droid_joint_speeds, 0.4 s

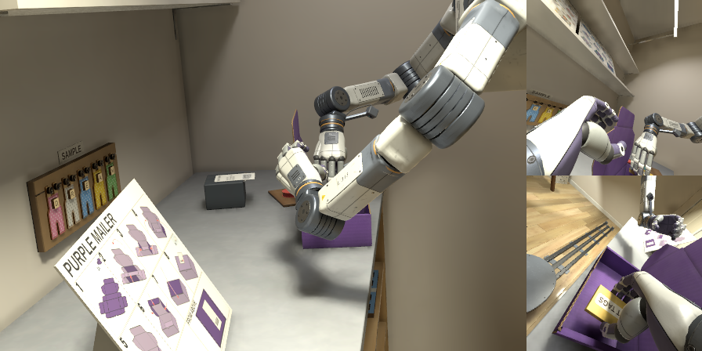R joints 35 42 -60 106 75 -61 -44, 417 -89 894, 0 0 -100, -1 100 0, 50, tips 15 12 124, 21 77 126, 4 77 125, -12 77 122, -27 90 109. L joints 41 59 -87 86 28 66 78, 442 171 1023, -13 -98 -12, -70 18 -69, 37, tips 15 -21 124, 21 -73 125, 4 -73 125, -13 -74 122, -27 -76 109. Torso joints 815. Base. Camera 248 1558 1335, 21 -95 -23, -98 -19 -8

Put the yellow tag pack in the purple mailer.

[-0.11, -0.18, -0.08, -0.39, -0.05, 0.17, -0.27, 0.64, 0.000, 0.000, 0.000, 0.000, 0.000, 0.000, 0.000, 0.000, 0.000, 0.000, 0.000, 0.000, 0.000, 0.000, 0.000, 0.00, 0.00, 0.00, 0.00, 0.00, 0.01, 0.00, 0.61, 0.000, 0.000, 0.000, 0.000, 0.000, 0.000, 0.000, 0.000, 0.000, 0.000, 0.000, 0.000, 0.000, 0.000, 0.000, 0.000, 0.000, 0.000, 0.000]
